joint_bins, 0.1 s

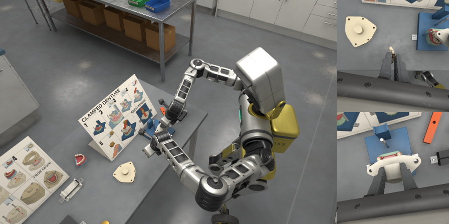R joints 95 16 -96 96 -108 91 106, 483 -44 116, 34 -17 -92, -43 -90 1, 31. L joints 124 44 -125 105 -77 51 19, 508 164 173, 35 -24 -91, -57 -82 0, 8. Torso joints 421. Base. Camera 326 665 1087, 12 -63 -77, -98 -17 -1

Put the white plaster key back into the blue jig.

127 126 128 124 127 127 126 49 128 128 128 128 128 128 128 0 128 128 128 128
